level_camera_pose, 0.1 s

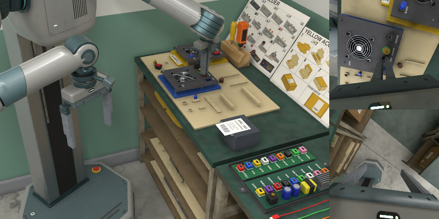R -207 728 940, 0 100 0, -64 0 -77, 128. L 200 954 1711, 0 100 0, 73 0 69, 8. Base. Camera 1027, 1 57 82, 100 -1 0
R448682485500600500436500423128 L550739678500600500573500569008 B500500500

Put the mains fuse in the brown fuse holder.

L550738678500600501573500569023
